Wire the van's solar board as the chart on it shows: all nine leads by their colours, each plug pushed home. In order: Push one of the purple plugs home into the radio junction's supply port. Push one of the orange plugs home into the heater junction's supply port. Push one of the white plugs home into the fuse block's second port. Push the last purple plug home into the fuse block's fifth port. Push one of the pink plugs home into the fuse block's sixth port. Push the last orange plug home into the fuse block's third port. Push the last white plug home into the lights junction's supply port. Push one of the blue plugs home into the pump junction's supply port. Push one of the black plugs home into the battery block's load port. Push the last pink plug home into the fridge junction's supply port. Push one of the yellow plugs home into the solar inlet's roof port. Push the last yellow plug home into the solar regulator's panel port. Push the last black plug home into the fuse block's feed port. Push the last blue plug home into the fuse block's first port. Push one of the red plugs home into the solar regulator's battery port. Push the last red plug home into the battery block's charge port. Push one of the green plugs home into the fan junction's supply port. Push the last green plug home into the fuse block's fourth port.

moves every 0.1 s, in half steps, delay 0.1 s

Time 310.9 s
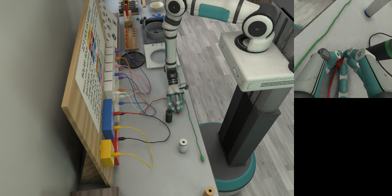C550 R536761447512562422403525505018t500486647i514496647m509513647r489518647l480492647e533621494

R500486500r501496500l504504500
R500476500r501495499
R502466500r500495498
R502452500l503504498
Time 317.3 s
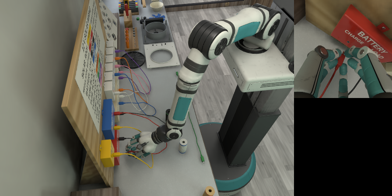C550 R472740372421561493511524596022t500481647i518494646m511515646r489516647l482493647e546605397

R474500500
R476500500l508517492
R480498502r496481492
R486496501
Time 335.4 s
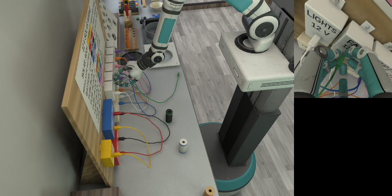C550 R456703453419558493510525596022t500481646i518494647m511515647r489516647l481494647e543570456

R496498502497500530500
R496496504498500528500
R496496504498500518500r498480492l511517492
R494496501
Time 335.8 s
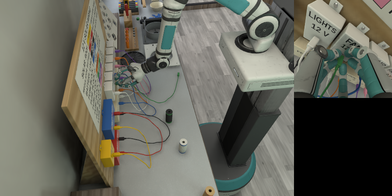C550 R457703454410543492505528596023t500481646i518494647m511515647r488517647l480494647e539577457

Rr498480491
Rl512517491
Rt500501500i498501500m499498500r500488495l508510495
R494496501i499501500m500499500r501495498l505503498
R498496502t500502499i497501498m498497498r502494497l506504497
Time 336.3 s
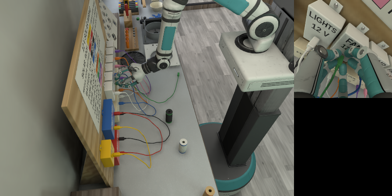C550 R457703453410542492505528596022t500481646i518494647m511515647r488517647l480494647e538578457

Rt500499500i500500499m500500499r501496498l503502498
R502498502t500494500i506498500m503505500r497501499l497501499
R508500503500500504500t500491501i510497501m506508501r495504500l493500500
R516502503500500504500i509497501m506508501r495505500l493500500
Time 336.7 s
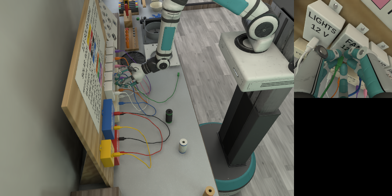C550 R456702453409541492504528596022t500481646i517495646m510514646r489518646l481492647e538578457

R522508504499500506500r496504501l494500500
R524510504499500508500t500503500i498500500m499498500r500499500l502501500
R522514504499500508500t500507500i493502500m495494500r504494500l507502500
R516514503499500508500t500510500i490503500m493491500r506491500l511503500
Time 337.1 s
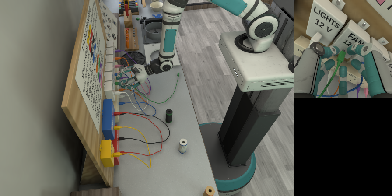C550 R460704454408537492503529596037t500474647i525492647m516521647r484522647l474492647e536580458

R510512503t500511500i489504500m493491500r507490500l512503500
R506510502t500506500i495502500m497495500r503496500l506502500
Rt500504499i495502499m497496499r503495499l505502499
R502500500t500503499i496501498m497496498r503496498l505502498
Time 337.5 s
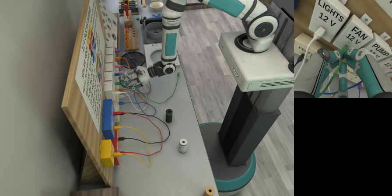C550 R462707454406534492502529596013t500486647i514495647m509512647r491513647l486495647e534585459

R498498500t500506497i491503495m495492495r506492495l509503495
R496494502t500499500i500500501m500499500r501500500l501500500
R492492501t500502499i497501498m498497498r502497498l504501498
R486492501t500505497i492503496m495494496r505494496l508502496
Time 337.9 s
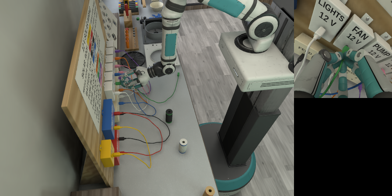C550 R461707454406534492502529596006t500489646i511496646m506509645r493509645l489497646e534585459

R482494498t500507497i491503495m494492495r506493495l510503495
R478496498t500505497m496493496r505494496l509502495
R476498498
R476500498m496494496l508502495
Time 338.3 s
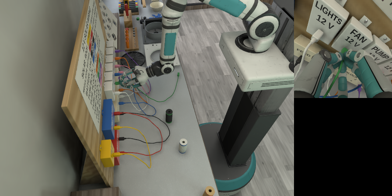C550 R459706454406534492502529596004t500491645i510497645m506509645r493508645l490497646e534584458

Rt500503499i494502497
Rt500504498i492502495m496493495r506494495l509503494
R486500501t500505498i491503495m495492495r507493495l511504494
R492502501i491502495l510503494
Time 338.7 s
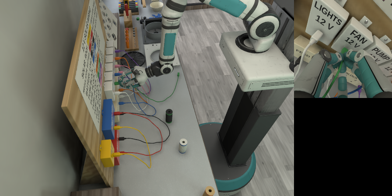C550 R459706454407535492502529596004t500491644i510497645m505509645r493508645l490497646e534585458

R494502501t500498499i498500497m499497497r503499497l503501496
R498500500t500487502i510496501m507508501r495509501l490497500
R500500500t500480502i518494502m512515502r490516502l482494501
R504496500t500481502i519493502m513517502r489516502l481494502
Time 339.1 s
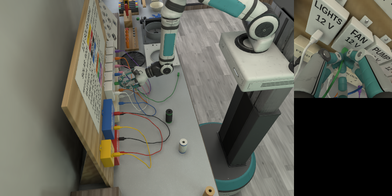C550 R459707454406534492502529596007t500488644i512497644m506509644r492509644l489496644e534585458

R514488503500500496500t500489501i513496502l487496502
R520476504501500492500i506498501m504505501l494498501
R524460504501500492500
R524454504501500492500
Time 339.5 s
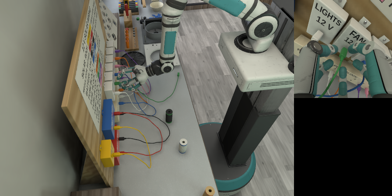C550 R460705454407537492503528596045t500470647i529491647m518525646r482524646l471491647e536581458

R514470503
R504490500
hold
R502498502
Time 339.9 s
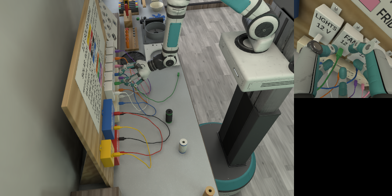C550 R464698454409540492504528596046t500469647i530490647m519525647r482525646l471490647e541573458

R508496503500502500500
R533486509498512498500
R559478515498520496500
R574486522500528496500
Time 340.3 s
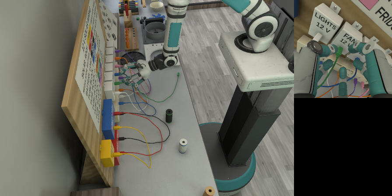C550 R466698455409541495508528596046t500469647i530490647m519525647r482525646l471490647e542572457

R578502533500534496500
R575516540501536494500
R570526546501536494500
R566536550499536494500
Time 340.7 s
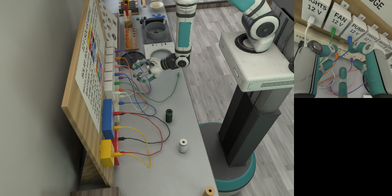C550 R483698462412545516531528591046t500469647i530490647m519525647r482525646l471490647e545568452

R564540552498536496500
R564542552498536496500
R564542552499536494500
R562542551497536494500
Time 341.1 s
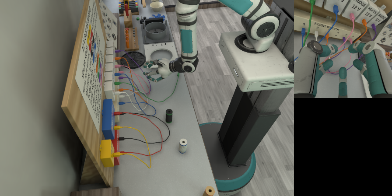C550 R497706474421548538555527579046t500469647i530490647m519525647r482525646l471490647e540574450

R560542551496538496500
R560544553496538496500
R560544553496536496500
R560546555496536496500
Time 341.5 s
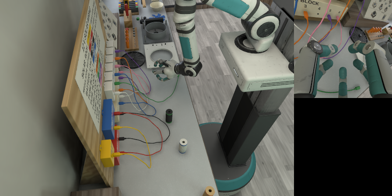C550 R511716485437553557576527560046t500469647i530490647m519525647r482525646l471490647e535583449

R558548555496536496500
R558548555494536496500
R556550555494536496500
R554556555494534496500
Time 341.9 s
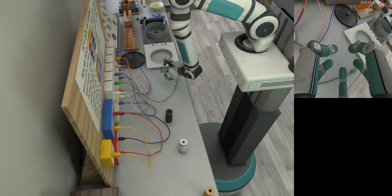C550 R524727498456556570590526536046t500469647i530490647m519525647r482525646l471490647e530592455

R550558552494534498500
R540558546496534498500
R531558541496530500500
R521550532496524500500
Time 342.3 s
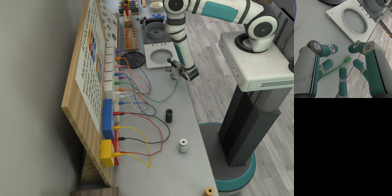C550 R535740509476560577596525510046t500469647i530490647m519525647r482525646l471490647e527603465

R514538523498518500500
R507520511498510500500
hold
R502498500500500500500
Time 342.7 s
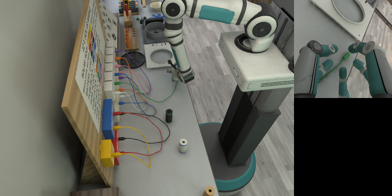C550 R539749515487561578597525496046t500469647i530490647m519525647r482525646l471490647e526611470

hold
R502500502500502500500
R507506515500512500500
R516514527500522500500
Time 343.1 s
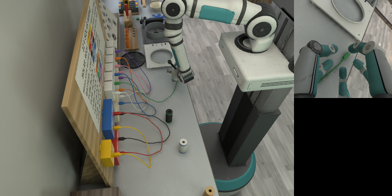C550 R539749515489561578597525494046t500469647i530490647m519525647r482525646l471490647e526611470

R519518536500528500500
R519520538500530500500
R517524536500530500500
R515530531500524500500
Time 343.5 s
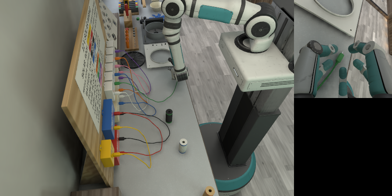C550 R543754523506561579593525474046t500469647i530490647m519525647r482525646l471490647e527614476

R510532521500514500500
R505526510t500503500i498501500m498498500r501499501l502501500
R504516502t500506500i495502500m496495500r503497501l505502500
Rr503496500
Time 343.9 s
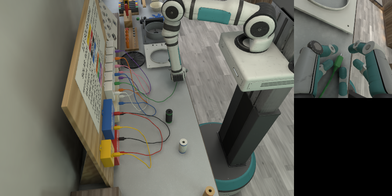C550 R545760527513561578591525465043t500471647i529491647m518524647r483525647l472490647e528620481

R502504500t500506500i495501500m496495500r502495500l504502500
Rt500506500i495501500m496495500r502495500l505502500
R502502500t500506500i495501500m496495499r502495500l504502500
R502502500t500506500i495502500m496495499r503495500l505502500
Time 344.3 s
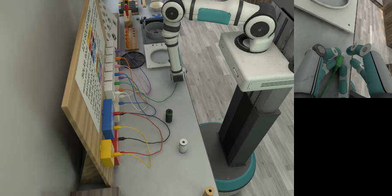C550 R545761527513562578591525465029t500479647i523492647m513518647r487520647l478492647e528621481

R502502500t500506500i495502500m496495500r499500500l500501500
Rt500506500i495502500m497496500
Rt500506500i494502500m497496500
R502498500t500496500i500500499m501502500r501497500l502502500
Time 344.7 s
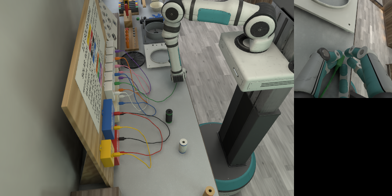C550 R545761527513561578591525466019t500486647i518494647m509513647r488518647l480492647e528621481

R502492500r501496500l503503500
R502486500r501495500
R500476500l504503499
R500466500r500495499l504504499
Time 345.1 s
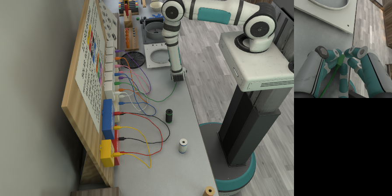C550 R545759527513561578591525466022t500481647i518494646m511515647r489518648l481492648e528620481

R502452500
R502442500r500494498l503505498
R502436500
R502438500
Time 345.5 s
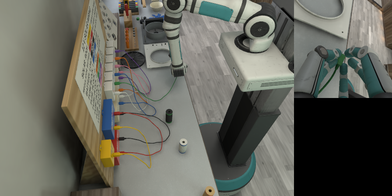C550 R545748527513562578591525466023t500481647i518494646m511516647r489517648l482492648e529610480

R502462500r499494497l503506497
R502488502r499493497
R502498502
Rl503507498
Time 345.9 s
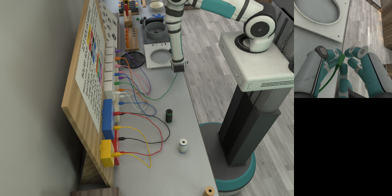C550 R545742527513562578591525466022t500481647i518494646m511516647r490517647l482492647e531601480

hold
Rr498492498
R502500498l503508497
Rr498492497
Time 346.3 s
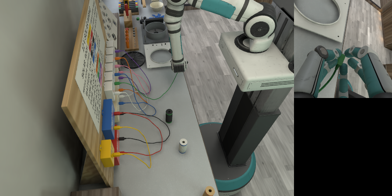C550 R545742527513561578591525466022t500481647i518494646m511516647r489517647l482492647e531601480

hold
Rr498491497
Rl504508497
Rl504509497
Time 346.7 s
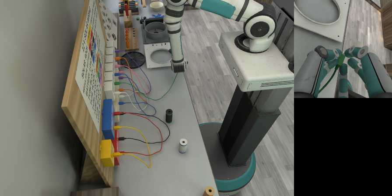C550 R545742527513561578591525466022t500481647i518494646m511516647r489517647l481493647e531602480

R496498498500494500500r498490497
R487494493500482500500
R481490490500472500500l504509497
R477488490500468500500l504510497
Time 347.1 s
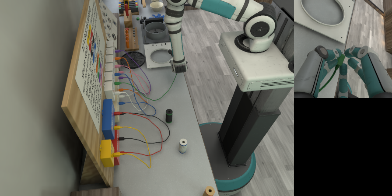C550 R542741526506561579593524474023t500481647i518494646m511516647r489517647l481493647e531601479

R475488490500466500500r498489497
R473488490500464500500
R473486492500462502500r498489496l505510496
R475486490500464502500r499488496
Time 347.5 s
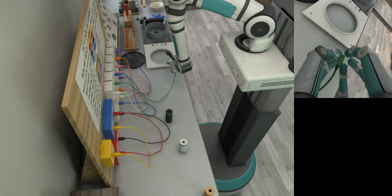C550 R536738523485561578597524500023t500481647i518494646m511516647r489517647l481493647e531600479

R475488490500464500500l506511496
R475490490500464500500
R475488490500464500500
R475486492500464502500r498488495
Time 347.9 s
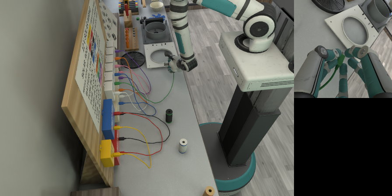C550 R529736520464561570593524526023t500481647i518494646m511516647r489517647l481493647e533598482

R475488490500464502500r498487495l506511495
R473488490500464500500
R471488490500464500500l507512495
R471490488498464500500r498487495
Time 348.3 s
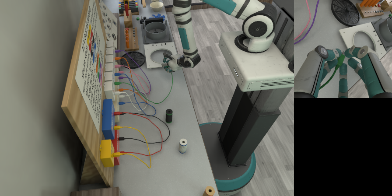C550 R522733518447561558583524551022t500481647i518494646m511516647r489517647l481493647e537596489

R469492487498462500500
R467492487500462502500
R463494485500464502500r498486495
R457496482500464500500l507513494
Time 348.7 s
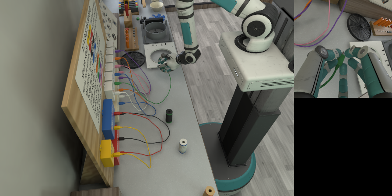C550 R514732514432561541565524572022t500481647i518494646m511516647r489516647l481493647e542593497

R452500480500464500500r498486494
R446504477498464500500
R442504475498462500500
R442504475500462500500r498485494
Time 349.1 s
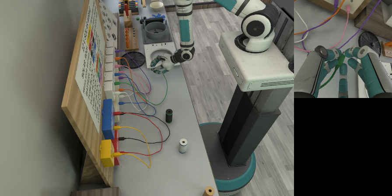C550 R502733509424562521543524587022t500481647i518494646m511516647r489516647l482493647e544592499

R438506473500464500500
R433508466498464500500l507514494
R429512458498470500500
R426516448500480500500
